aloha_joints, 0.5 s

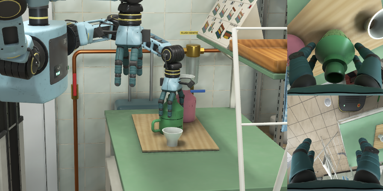R joints -8 133 27 110 -45 88 123, 391 -280 361, 0 0 -100, 0 100 0, 112, tips 19 -66 131, 19 66 131, -19 66 131, -19 -66 131. L joints 100 62 -113 103 -89 76 -71, 469 302 102, 1 0 -100, -36 -93 0, 94, tips 19 55 131, 19 -55 131, -19 -55 131, -19 55 131. Torso joints 693. Base. Camera 578 -1491 632, -12 96 -26, 99 13 2
[1.754, 1.089, -1.968, 1.798, -1.546, 1.318, -1.247, 0.84, 0.019, 0.055, 0.131, 0.019, -0.055, 0.131, -0.019, -0.055, 0.131, -0.019, 0.055, 0.131, -0.135, 2.322, 0.472, 1.917, -0.785, 1.539, 2.142, 1.00, 0.019, -0.066, 0.131, 0.019, 0.066, 0.131, -0.019, 0.066, 0.131, -0.019, -0.066, 0.131, 0.693, 0.000, 0.000, 0.000]

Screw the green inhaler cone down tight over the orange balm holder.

[1.750, 1.086, -1.968, 1.799, -1.553, 1.316, -0.019, 0.84, 0.019, 0.055, 0.131, 0.019, -0.056, 0.131, -0.019, -0.056, 0.131, -0.019, 0.055, 0.131, -0.135, 2.321, 0.471, 1.919, -0.786, 1.536, 2.143, 1.00, 0.019, -0.066, 0.131, 0.019, 0.066, 0.131, -0.019, 0.066, 0.131, -0.019, -0.066, 0.131, 0.694, 0.000, 0.000, 0.000]
